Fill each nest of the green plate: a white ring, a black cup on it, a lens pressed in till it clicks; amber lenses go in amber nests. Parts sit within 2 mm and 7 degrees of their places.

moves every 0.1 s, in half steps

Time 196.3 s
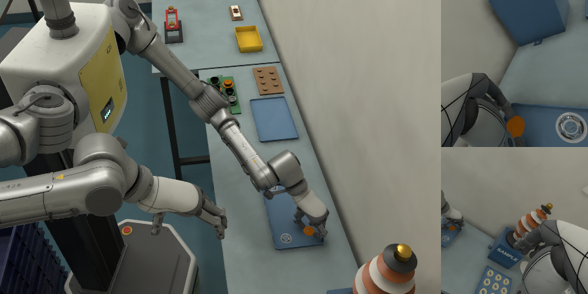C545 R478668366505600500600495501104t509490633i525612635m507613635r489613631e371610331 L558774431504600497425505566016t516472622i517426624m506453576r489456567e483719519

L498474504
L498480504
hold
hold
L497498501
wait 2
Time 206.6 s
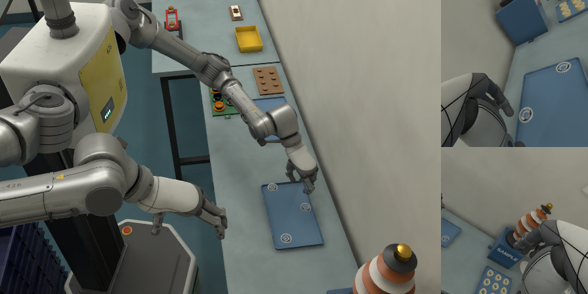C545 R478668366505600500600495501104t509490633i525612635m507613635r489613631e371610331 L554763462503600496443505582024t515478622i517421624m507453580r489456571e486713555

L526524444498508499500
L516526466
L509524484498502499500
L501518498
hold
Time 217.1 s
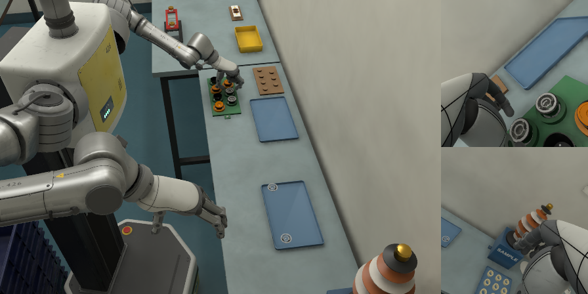C545 R478668367505600500600495501104t509490633i525612635m507613635r489613631e371610331 L501770603505600500401505509025t515478622i517421624m507453577r489457569e394686619

Lm500500503r500500502
L497492501r500500501
L497484501r500500501
L499474493
L504464480
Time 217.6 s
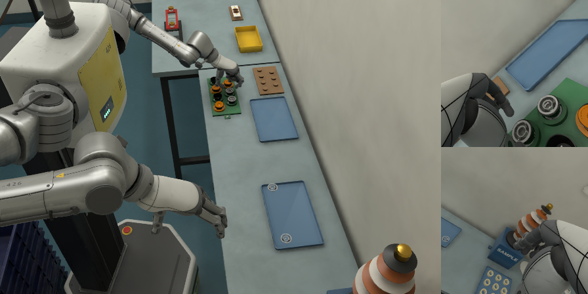C545 R478668367505600500600495501104t509490633i525612635m507613635r489613631e371610331 L501768603505600500401505508024t515478622i517421624m507453580r489457571e394684620

L509464457500502500500
L514470432500504500500
L519476410500506500500
L521480398500508500500
L523484390500508500500
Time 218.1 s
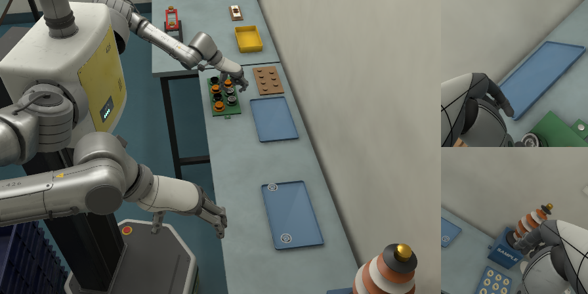C545 R478668367505600500600495501104t509490633i525612635m507613635r489613631e371610331 L505761585505600500401505512025t515478622i517421624m507453580r489457571e398690618

L522488389500510500500
L522490389498510499500e551550477
L523492390497510501500
L523494390497510501500
L522494387498512499500
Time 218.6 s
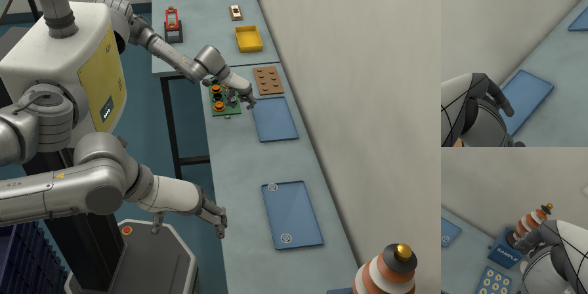C545 R478668367505600500600495501104t509490633i525612635m507613635r489613631e371610331 L511758556505600499402505521025t515478622i517421624m507453580r489457571e411704611

L522496389500512500500
L523496390500512500500
L523496390498512499500
L523496390498512499500
L523496390500512500500
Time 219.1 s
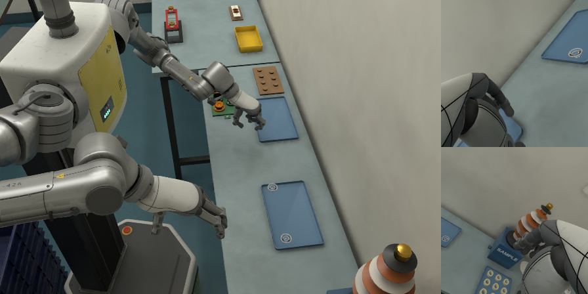C545 R478668367505600500600495501104t509490633i525612635m507613635r489613631e371610331 L518758527505600499405505531025t515478622i517421624m507453580r489457571e428719596

L522498389499512502500
L523498390497512501500
L523498390498512499500
L523500390498514499500e568524425
L522500392500512500500e566518424
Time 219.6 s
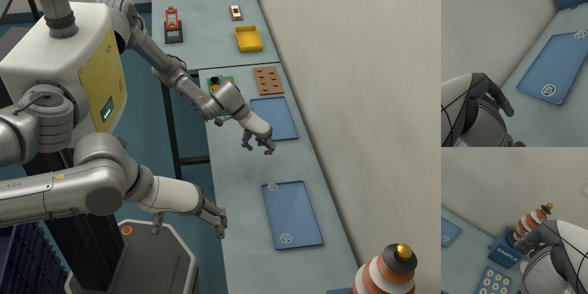C545 R478668366505600500600495501104t509490633i525612635m507613635r489613631e371610331 L524758497505600498409505541025t515478622i517421624m507453580r489457571e446728577

L522500392500512500500e563514421
L523500390498512499500e559512416
L522502392498512499500e555508416
L522502392498510499500e551502414
L522504392498510499500
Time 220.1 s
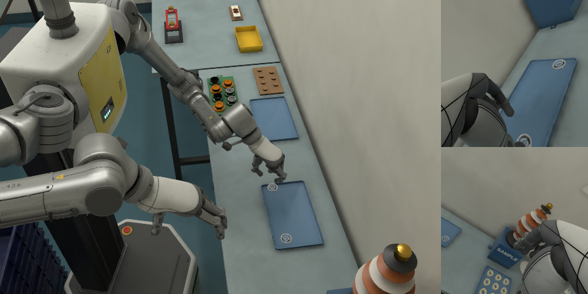C545 R478668366505600500600495501104t509490633i525612635m507613635r489613631e371610331 L530759468504600498414505550025t515478622i517421624m507453580r489457571e462731555

L522504392498510499500
L522508392498510499500
L522510392498508499500e543484412
L521512398498508499500e555470428
L521514407498506499500e548468433
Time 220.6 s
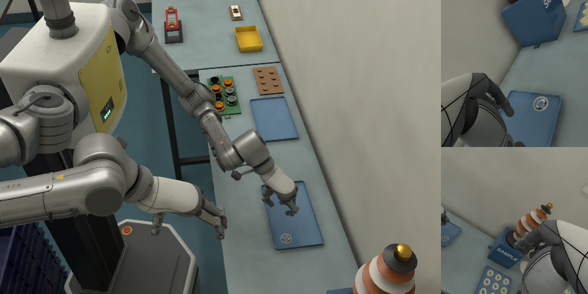C545 R478668366505600500600495501104t509490633i525612635m507613635r489613631e371610331 L536762439504600498418504557025t515478622i517421624m507453580r489457571e474727533

L518520421498504499500e529476434
L513526439498504499500
L508526461
L504522484
L501516498
